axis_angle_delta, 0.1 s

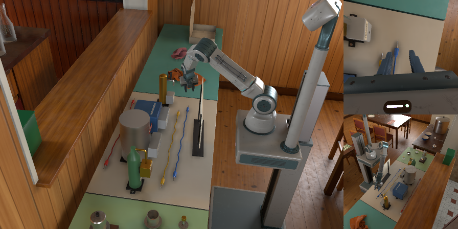R 466 -401 910, -4 -38 -92, -97 -22 13, 36. Base. Camera 330 1399 2045, 11 -79 -60, -99 -15 3

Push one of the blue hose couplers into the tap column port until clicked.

position: 0.1 0.1 -5.5; rotation: -0.41 -0.48 -0.77 11.7
base: 0.0 0.0 0.0
